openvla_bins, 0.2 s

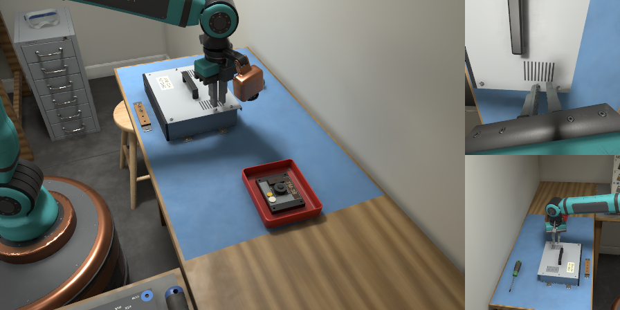R -38 -144 978, -3 74 67, 78 -41 48, 16. Camera 633, 3 -74 -67

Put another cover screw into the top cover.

87 128 126 128 126 126 37
